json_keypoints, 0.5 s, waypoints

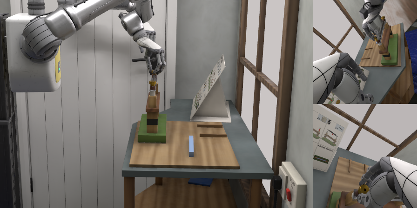R 532 133 255, 0 0 -100, 82 -58 0, 18, tips 16 34 134, 26 67 135, 7 71 136, -11 63 132. L 525 401 305, 0 0 -100, -50 87 0, 20, tips 14 -26 134, 16 -76 135, 7 -47 80, -11 -43 71. Camera 232 -1849 609, 15 96 -25, 99 -15 1
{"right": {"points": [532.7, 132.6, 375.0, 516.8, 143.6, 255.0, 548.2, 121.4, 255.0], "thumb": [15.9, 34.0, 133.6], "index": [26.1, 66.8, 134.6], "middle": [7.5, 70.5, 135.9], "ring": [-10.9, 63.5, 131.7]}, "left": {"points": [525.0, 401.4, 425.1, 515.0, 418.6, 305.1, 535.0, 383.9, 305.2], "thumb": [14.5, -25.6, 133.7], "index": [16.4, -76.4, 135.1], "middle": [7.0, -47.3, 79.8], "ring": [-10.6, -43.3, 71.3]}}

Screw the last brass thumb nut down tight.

{"right": {"points": [532.8, 131.7, 375.3, 515.4, 143.7, 255.3, 549.6, 119.3, 255.3], "thumb": [15.9, 32.9, 133.6], "index": [26.5, 69.1, 134.8], "middle": [7.3, 72.4, 136.0], "ring": [-10.9, 65.5, 131.7]}, "left": {"points": [525.0, 400.8, 425.4, 515.0, 418.1, 305.4, 535.1, 383.2, 305.4], "thumb": [14.7, -26.2, 133.8], "index": [16.2, -76.0, 135.0], "middle": [6.9, -47.4, 80.0], "ring": [-10.7, -43.3, 71.4]}}
